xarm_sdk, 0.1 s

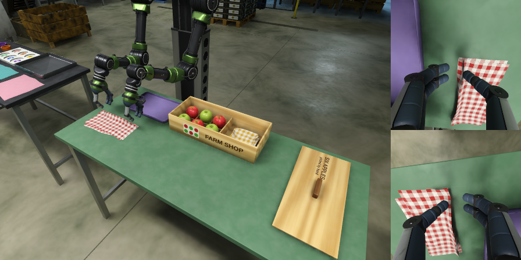R 602 -123 55, -2 0 -100, -100 3 2, 27, tips 0 -22 145, 12 21 146, -12 22 147. L 604 110 58, -2 0 -100, 100 3 -2, 25, tips 0 22 145, 12 -20 147, -12 -20 147. Base. Camera 1263 894 772, -65 -41 -64, -53 85 0
right.set_servo_cartesian([602.0, -123.3, 55.1, 178.9, -0.2, -92.0])
right.set_gripper_position(180)
right.move_thumb(0.0, -22.5, 145.3)
right.move_index(11.5, 21.2, 146.4)
right.move_middle(-11.5, 21.6, 146.9)
left.set_servo_cartesian([604.3, 110.3, 57.6, -179.1, 0.0, 91.6])
left.set_gripper_position(170)
left.move_thumb(0.0, 21.9, 145.4)
left.move_index(11.5, -20.4, 146.5)
left.move_middle(-11.5, -20.5, 146.6)
base.move(0.0, 0.0, 0.0)

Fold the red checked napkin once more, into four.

right.set_servo_cartesian([606.9, -118.7, 56.8, 179.1, -0.2, -94.5])
right.set_gripper_position(246)
right.move_thumb(0.0, -26.8, 145.3)
right.move_index(11.5, 26.2, 146.4)
right.move_middle(-11.5, 25.6, 146.9)
left.set_servo_cartesian([610.8, 120.0, 70.5, -179.5, 0.0, 92.6])
left.set_gripper_position(220)
left.move_thumb(0.0, 25.4, 145.4)
left.move_index(11.5, -23.9, 146.5)
left.move_middle(-11.5, -24.0, 146.6)
